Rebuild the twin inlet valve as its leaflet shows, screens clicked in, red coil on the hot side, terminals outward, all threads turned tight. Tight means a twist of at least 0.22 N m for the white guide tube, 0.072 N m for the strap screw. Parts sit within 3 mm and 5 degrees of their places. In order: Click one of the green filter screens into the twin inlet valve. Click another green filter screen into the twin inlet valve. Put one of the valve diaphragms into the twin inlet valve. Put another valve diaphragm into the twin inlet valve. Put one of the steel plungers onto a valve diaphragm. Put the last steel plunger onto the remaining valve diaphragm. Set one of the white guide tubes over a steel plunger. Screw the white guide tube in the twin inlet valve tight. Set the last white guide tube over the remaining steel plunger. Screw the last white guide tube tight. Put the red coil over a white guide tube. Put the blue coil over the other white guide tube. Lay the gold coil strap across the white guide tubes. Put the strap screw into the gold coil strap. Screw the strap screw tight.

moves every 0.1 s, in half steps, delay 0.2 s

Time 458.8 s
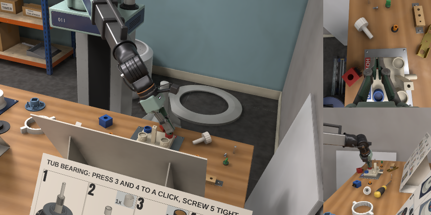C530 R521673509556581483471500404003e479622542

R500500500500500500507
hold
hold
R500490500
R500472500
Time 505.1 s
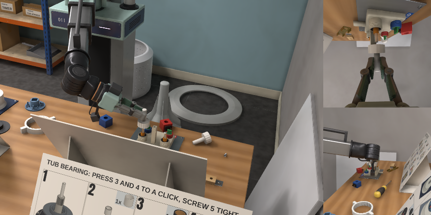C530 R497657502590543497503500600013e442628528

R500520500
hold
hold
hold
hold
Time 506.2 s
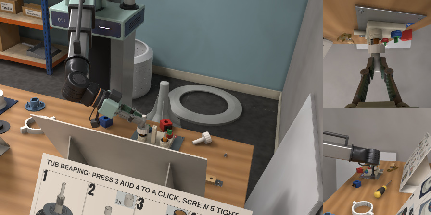C530 R497663502590542497503500600013e442632528

R500516500
R500516500
hold
hold
hold
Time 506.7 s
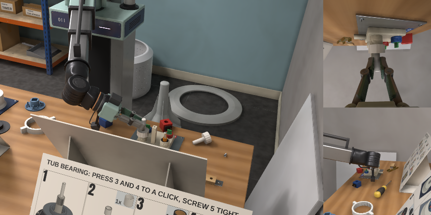C530 R497666502590543497503500600013e442635528

R500502500500500500510
R500502500500500500509
hold
hold
R500500500501500501500
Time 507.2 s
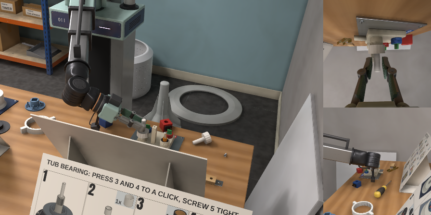C530 R497666502590543497503500600022e442635528

R500498500501500516500
R500496500501498533500
R504494501501494561500
R506492500501490583500
R507492499497482599500
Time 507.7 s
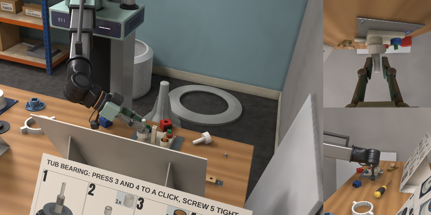C530 R497666502586551498503500600022e444632528

R506490497491470605500
R507492496484454600500
R507494496480438593500
R506496497477422579500
R506498500476408564500
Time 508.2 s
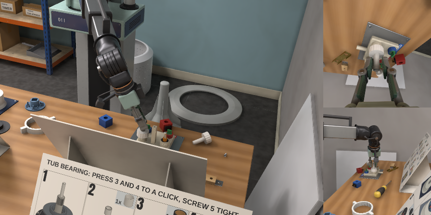C530 R498665502531595505479502598022e473609523

R504498501479390541500
R503498500486374523500
R500500500494364508500
R500500500497362503500
R500500500500372500500
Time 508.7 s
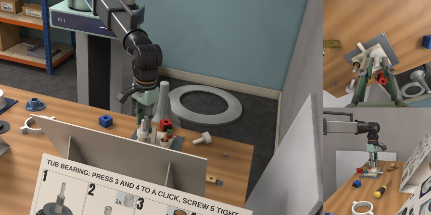C530 R499664502500600500418500557022e489606525

R500500500500386500500
R500500500500410500500
R500500500500434500478
R500500500500460500500
hold
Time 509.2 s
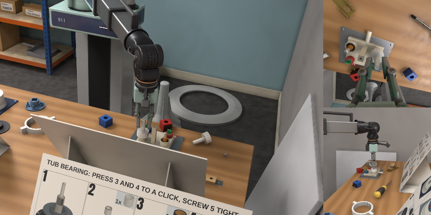C530 R499665502500600500401500486022e489606525

R500500500500492500500
hold
hold
R500500500500504500500
R500500500500540500500
R500500500500588500500
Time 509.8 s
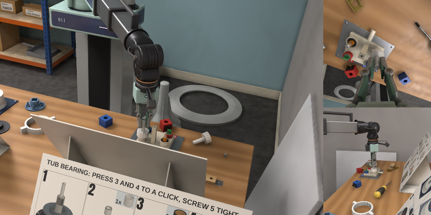C530 R499664502500600500403500477012e489606525

R500500500500630500500
R500500500500650500500
R500500500500658500500
R500500500500660500500
R500500500500660500500
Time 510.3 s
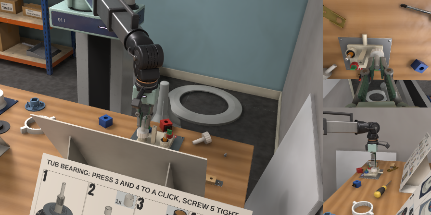C530 R499665502500600500410500543012e489606525

R500500500500660500500
R500500500500662500500
R500500500500662500500
R500500500499662501500
R500500500499660501500
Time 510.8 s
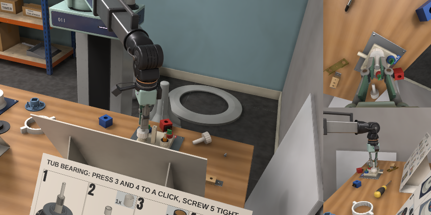C530 R499665502500600500497500600012e489606525

R500500500499660501500
R500500500500662500500
R500500500500662500500
R500500500500662500500
R500500500500662500500
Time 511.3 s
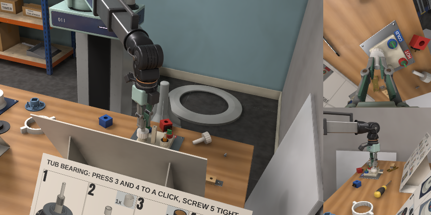C530 R499665502500600500588500548012e489606525

R500500500500662500500
R500500500500662500500
R500500500500660500500
R500500500500660500500
R500500500500660500500
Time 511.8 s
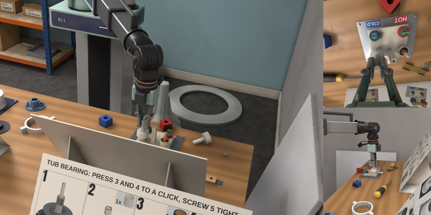C530 R499665502500600500588500452012e489606525

R500500500500662500500
R500500500500662500500
R500500500500662500500
R500500500500660500500
R500500500500638500500
